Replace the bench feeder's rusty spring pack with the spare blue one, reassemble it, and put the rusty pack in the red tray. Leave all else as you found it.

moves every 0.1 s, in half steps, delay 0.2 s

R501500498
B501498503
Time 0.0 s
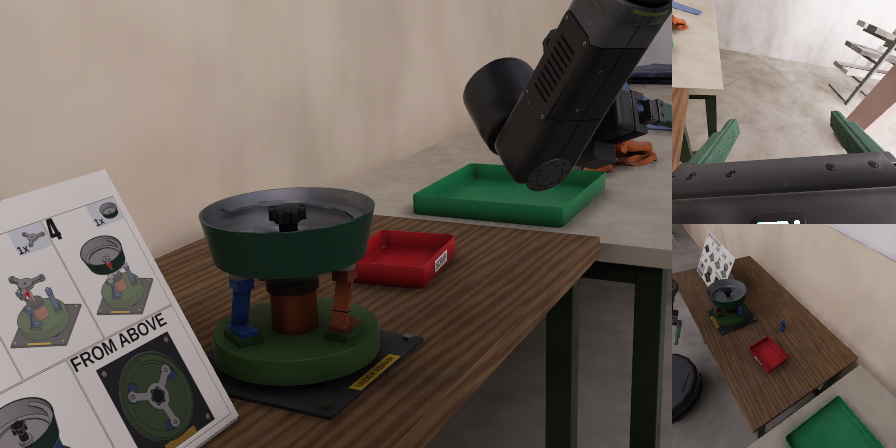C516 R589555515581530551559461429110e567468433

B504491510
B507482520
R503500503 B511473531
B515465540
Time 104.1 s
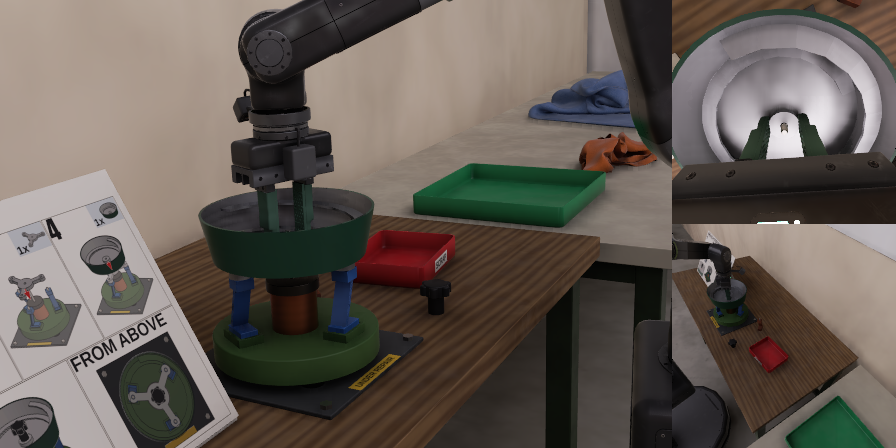C516 R481580510500600500580500560033e560475494

R502500501500500500521
hold
hold
hold
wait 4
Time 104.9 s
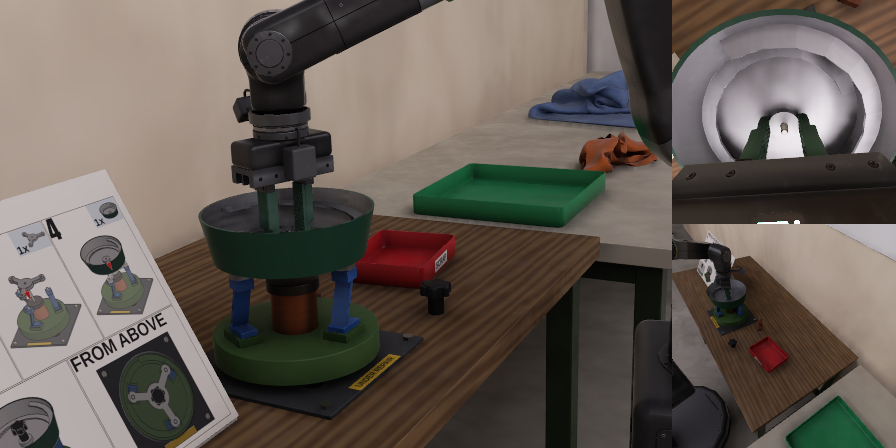C516 R481580510500600500580500560037e560475494

R502496501
R502474501
R504448501
R504434499
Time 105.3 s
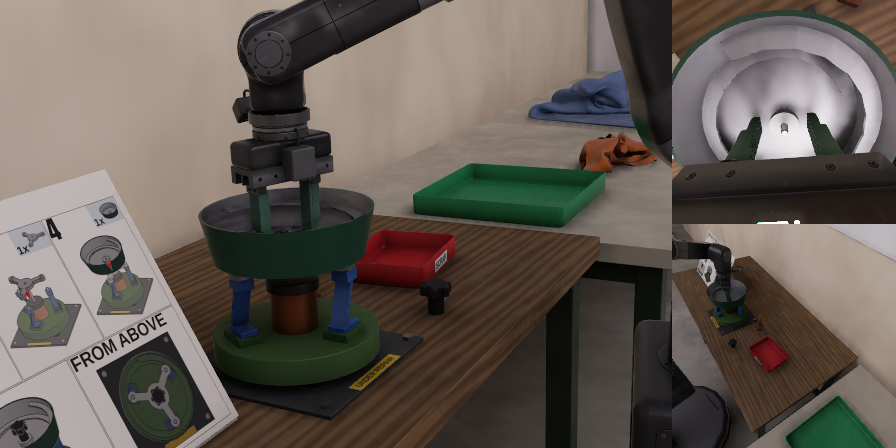C516 R481580510500600500580500560054e560475494

R508434502
R527440519500498500500
R553448538
R576466552500496500500
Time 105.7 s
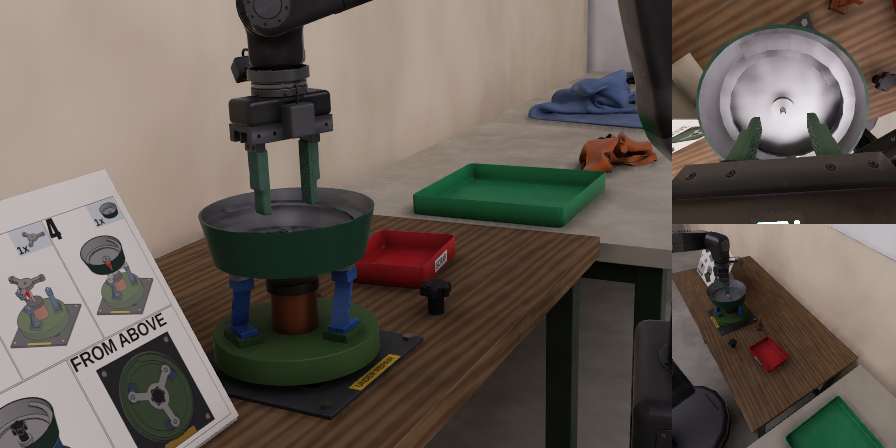C516 R482567511499600500580500560054e566472494

R587482562500496500500
R592492566500494500500
R594496567501494498500
R592506566501494498500
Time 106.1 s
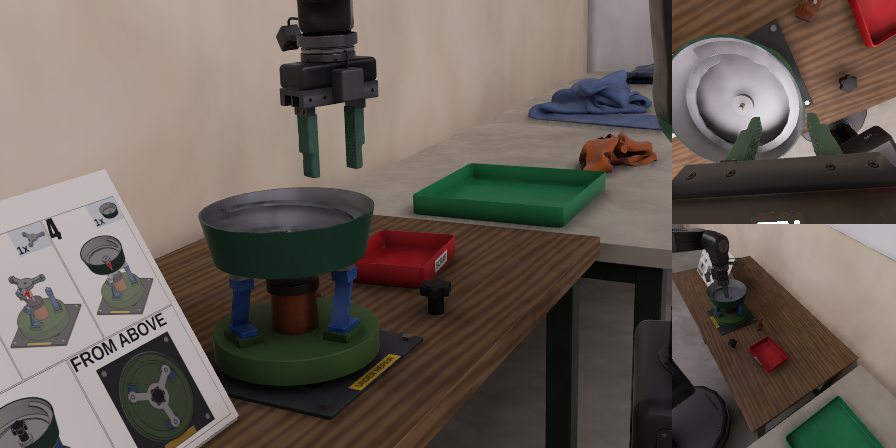C516 R498560523499600500578501562054e579468497

R588520565501492498500
R578544557500492500500
R565570547502492501500
R546592532503494499500
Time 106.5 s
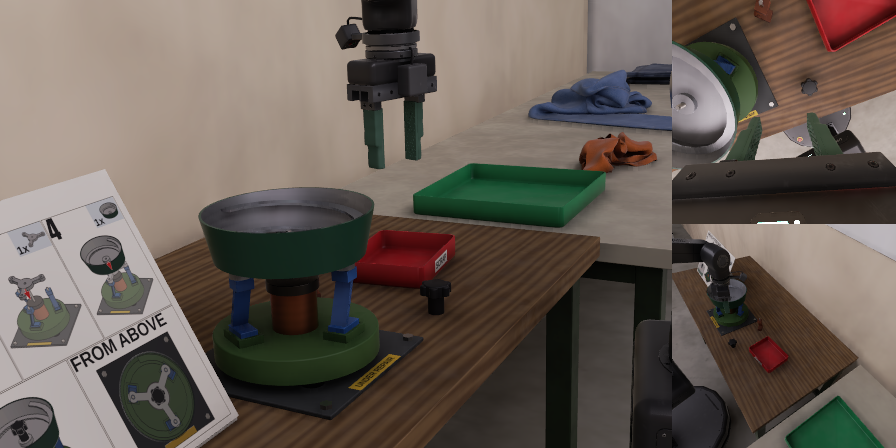C516 R517563536500600499575501566054e591465498

R531604521501494498500
R518608514500494500500
R512606508502496501500
R507590504502496501500
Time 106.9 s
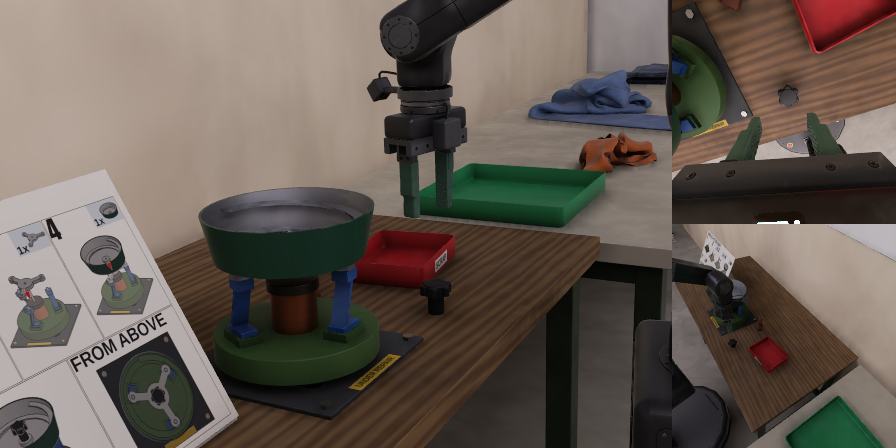C516 R526584543500600499572501570054e587466502

R504568501
R503538499
hold
hold
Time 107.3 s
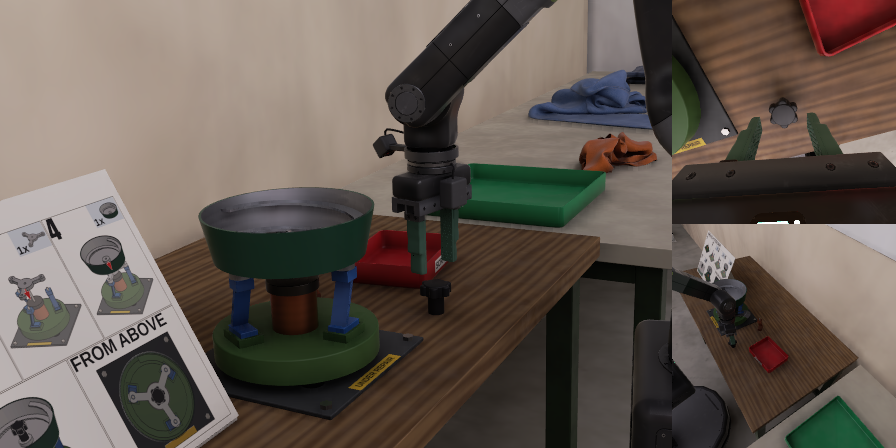C516 R528601544500600500570500571054e574470508

hold
R500516500500502500500
R501534498
R501538498501502498500
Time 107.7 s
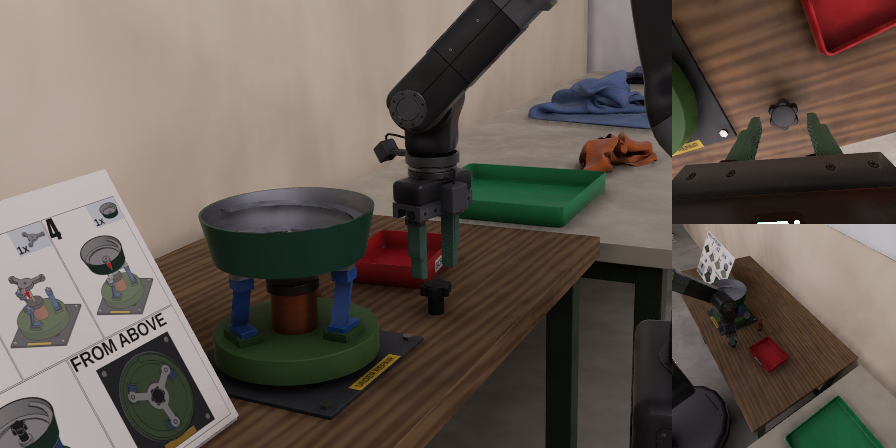C516 R528602544499600500570500571054e573471508

R503532499
R502530501500502500500
R500526500
R501516498
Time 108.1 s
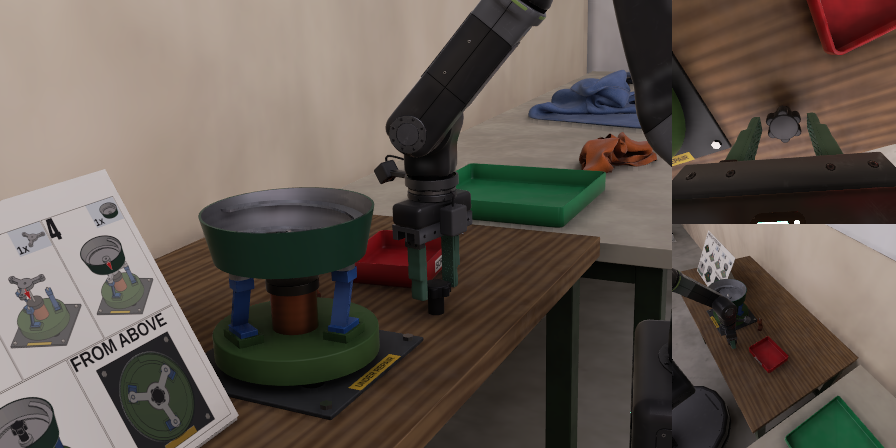C516 R528610544500600500571499570054e567473510

hold
hold
R502498501500500500460
R502500501500500500460
R502500501500500500460
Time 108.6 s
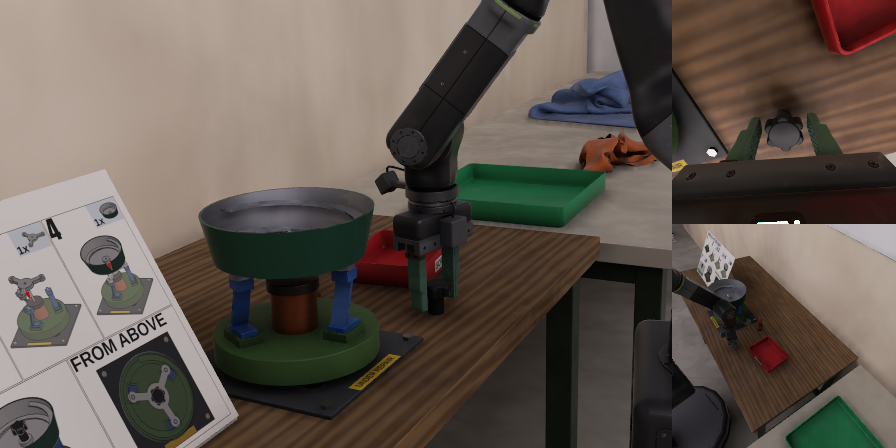C516 R528613544500600500571500570054e563475512

hold
R501498498500500500460
R501498498500500500490
R501498498500500500490
R502498501500500500490
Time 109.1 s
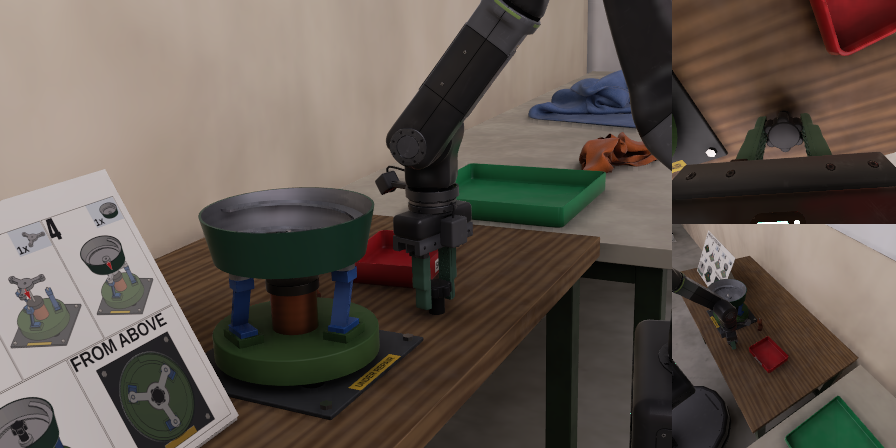C516 R528613544500600500572500570039e563475512

hold
hold
R501500498
hold
hold
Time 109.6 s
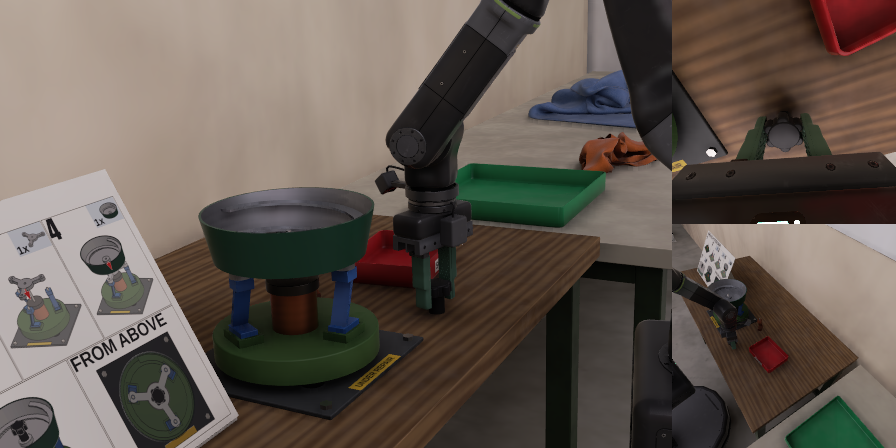C516 R528613544500600500572500570039e563475512

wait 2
R502472501
R501442498500498500500
R499414497499494502500
R497400495500490500500
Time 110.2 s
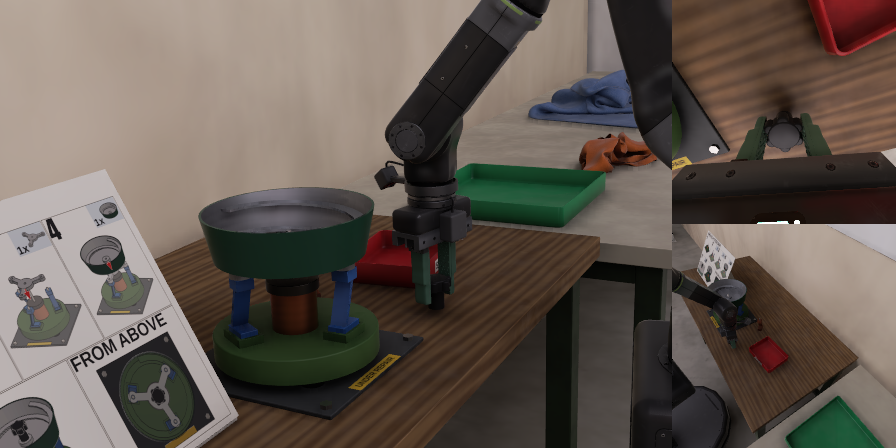C516 R527609544500600500571500570039e565474511

R494394494500488500500
R487394489500486500500
R480396485500484500500
R471400478500482500500
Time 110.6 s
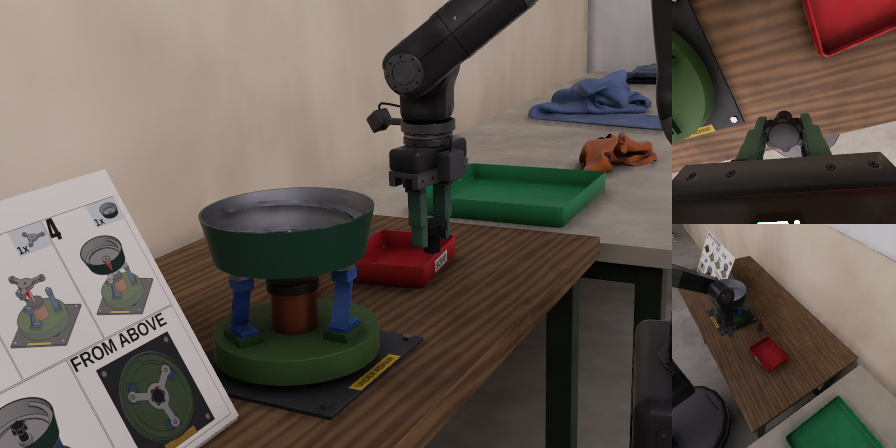C516 R526588543500600500566500575039e581468505

R458410467500480500500
R446420459499480497500
R434434451499480497500
R425450446500480500500
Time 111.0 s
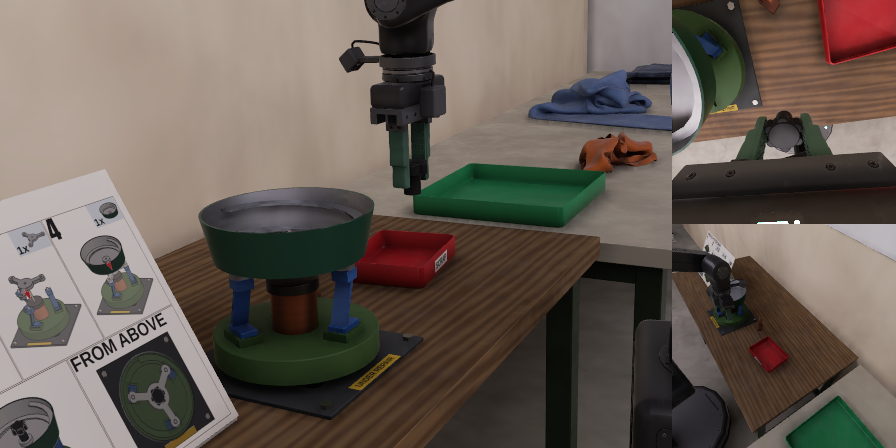C516 R519568537500600501555500584039e591465499

R420462442499480502500
R419468440499482502500
R417474439500482500500
R417482439498484499500
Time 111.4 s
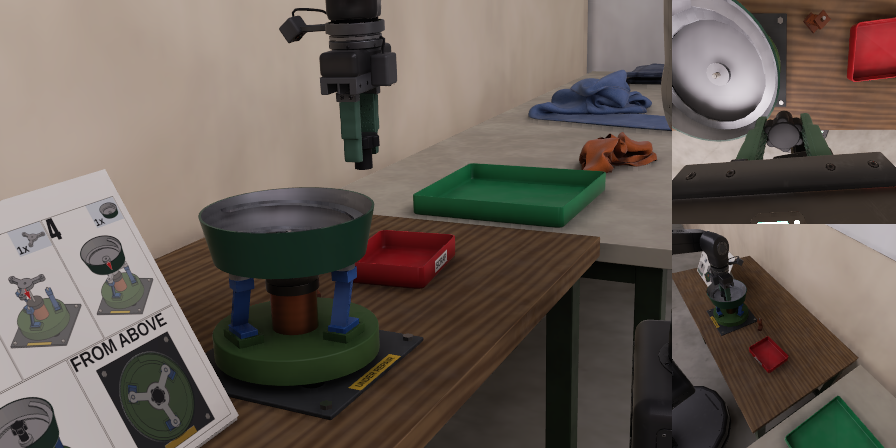C516 R502557525500600501542499591039e586466497

R422506443497486501500
R432530450499490502500
R460550468499494502500
R485558487500496500500
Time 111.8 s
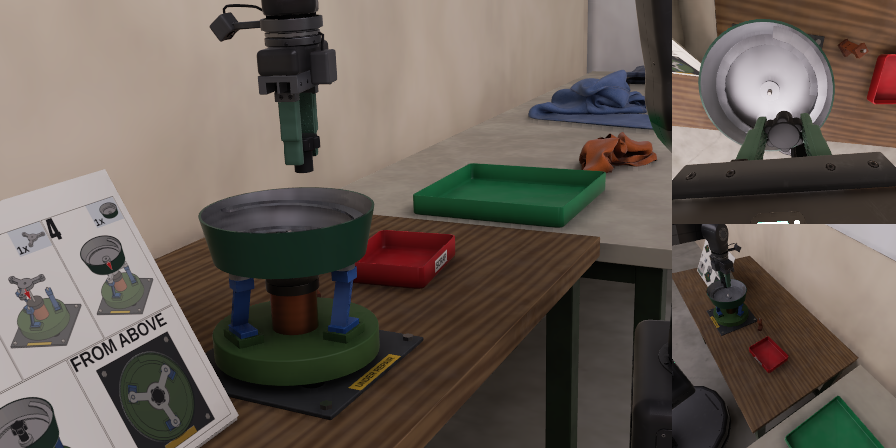C516 R485556513501600500531500595039e573470495

R500554500
R502546501
R504528501
hold
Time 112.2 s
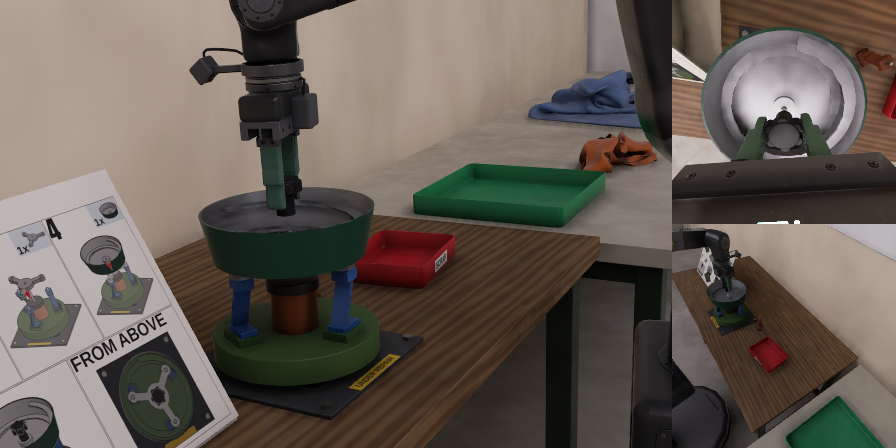C516 R481568510501600500529499596039e565473494

hold
hold
hold
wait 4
R504506499
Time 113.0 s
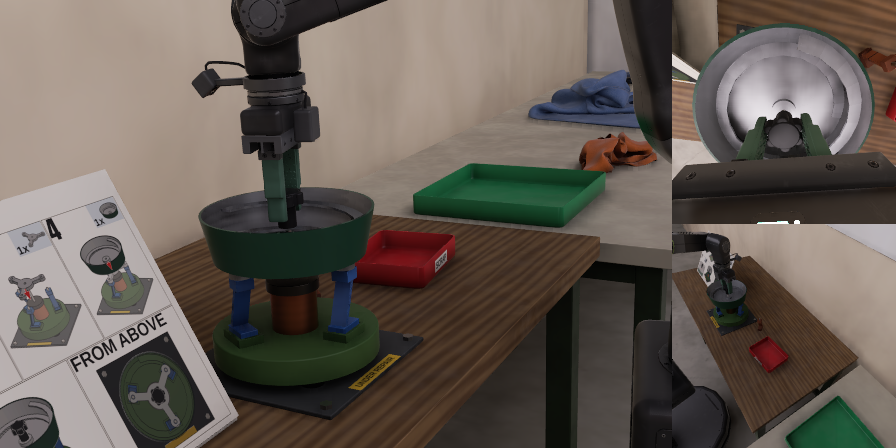C516 R481570510501600500529499596039e564473494

R504512499499500502500
hold
hold
R502498501
hold
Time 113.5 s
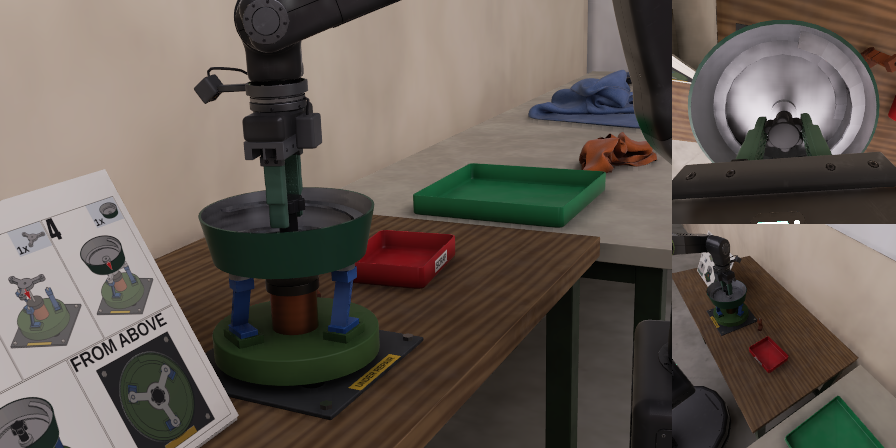C516 R481572510500600500529500596039e563473494

R502500501
R502506501
R502514501500506500500
R502512501500540500500
R504504501500578500500
R502502501500600500500
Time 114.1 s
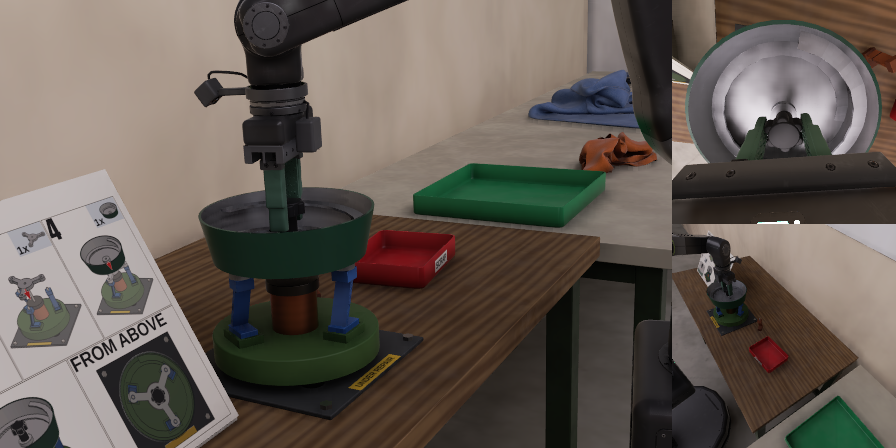C516 R481574510500600500530500595039e563474494

R502502501500610500500
R503502499500614500500
R503502499500614500500
R501502498500614500500
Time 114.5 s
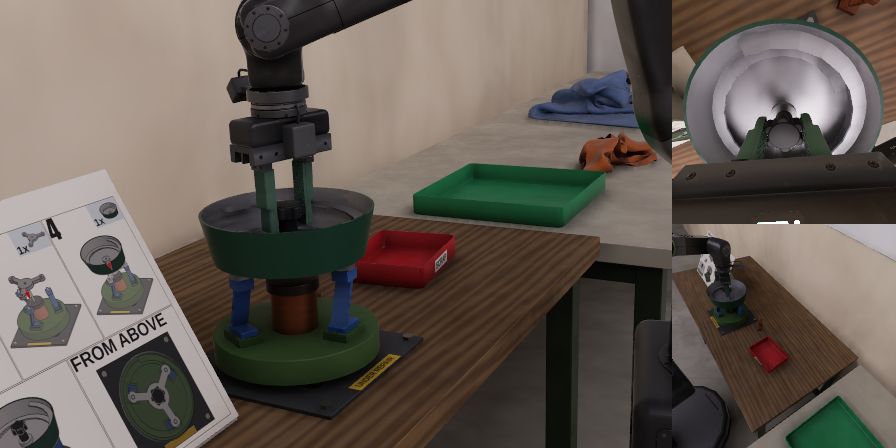C516 R482574510500600500583500556039e563474494

R501502498500614500500
R501502498500614500500
R500502500500614500500
R498502499500614500500
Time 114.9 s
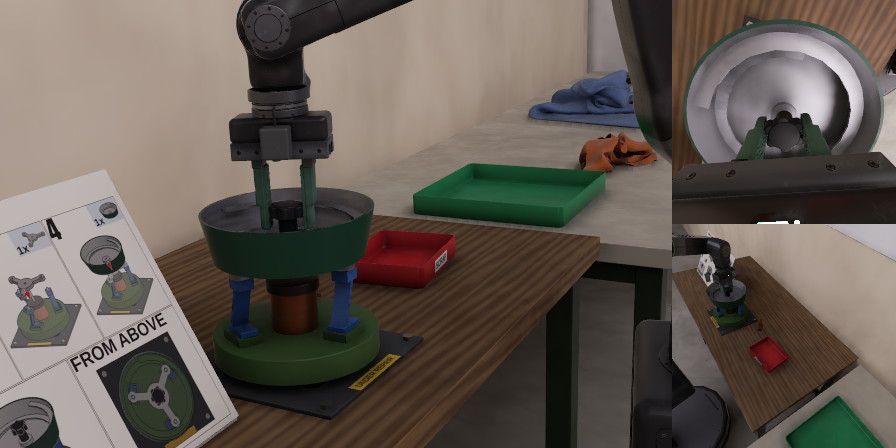C516 R482574510500600500597500476039e563474494

R498502499500614500500
R498502499500612500500
R498502499500612500500
R497502501500614500500
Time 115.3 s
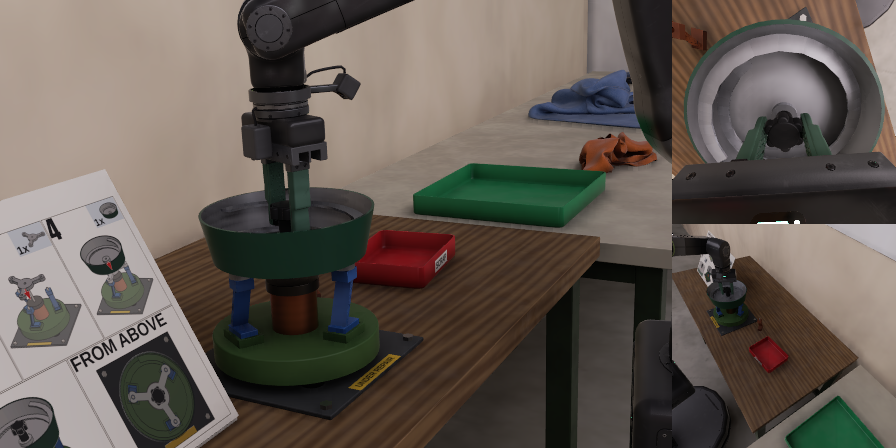C516 R482574510500600500547500412039e563474494

R497502501500614500500
R497502501500614500500
R497502501500614500500
R497502501500614500500
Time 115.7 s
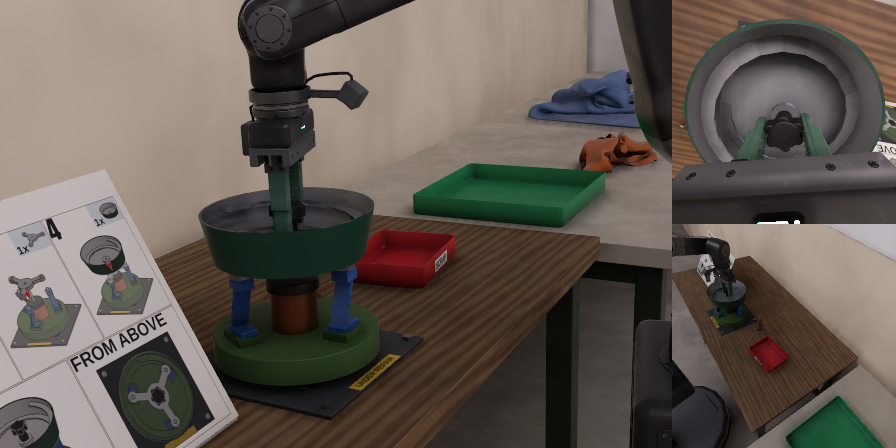C516 R482574510500600500467500406039e563474494

R497502503500614500500
R499502504500614500500
R499502504500614500500
R499502504500614500500
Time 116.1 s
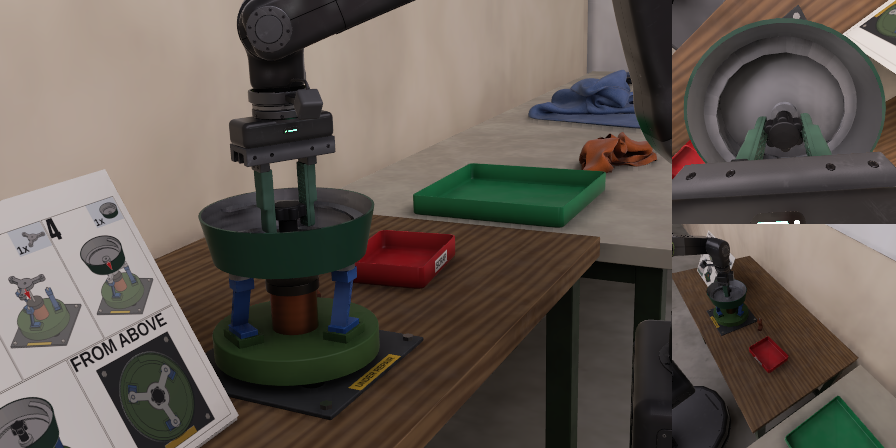C516 R482574509500600500408500461039e563474494

R501502504500614500500
R501502504500614500500
R501502503500612500500
R501502503500602500500
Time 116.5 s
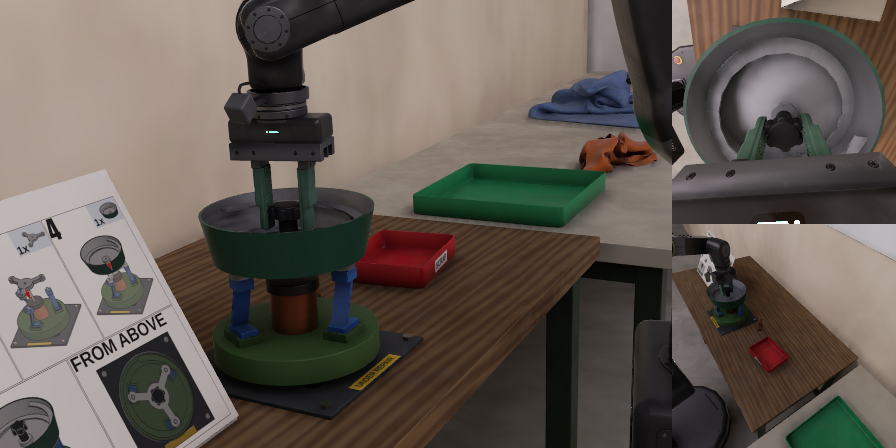C516 R482574509500600500409500542039e563474494

R501502503500586500513
R501502503500556500500
R503502503500526500500
hold
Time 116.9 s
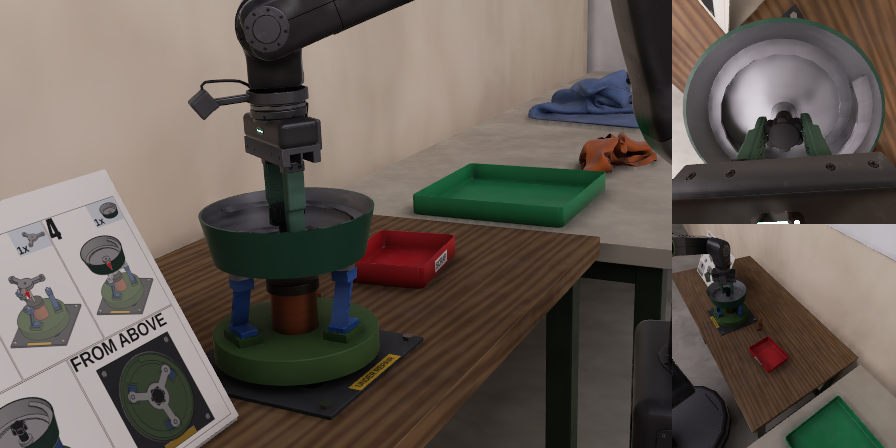C516 R481574510500600500462500592039e563474494

hold
hold
hold
hold
R503498499500460500500
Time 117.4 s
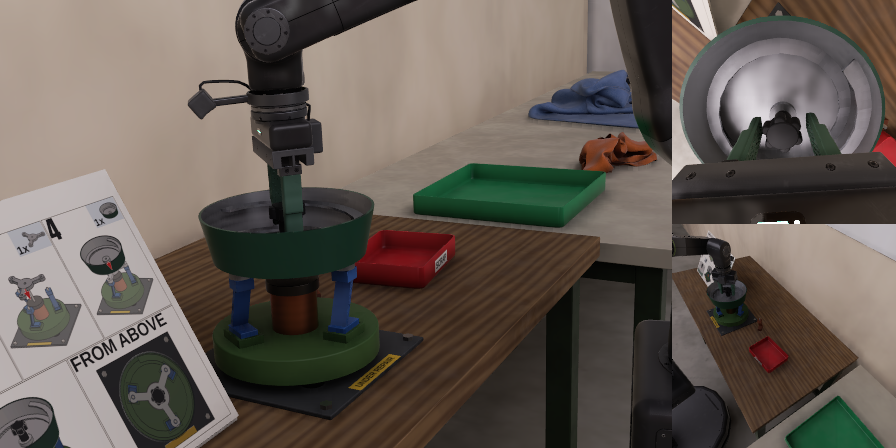C516 R482575510500600500472500596052e562474494

R502498501500418500500
R502498501500396500500
R502498501500392500500
R503498499500388500500
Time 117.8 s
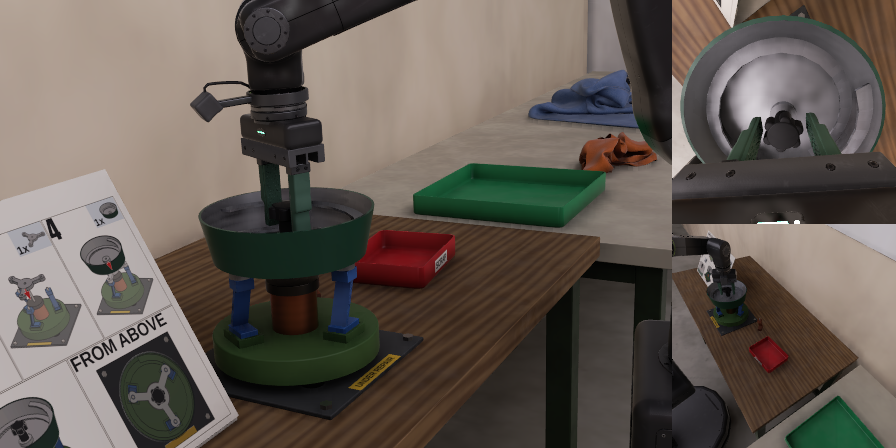C516 R482575510500600500438500578052e562474494

R503498499500388500500
R502498501500388500500
R502498501498388499500
R502498501498386499500
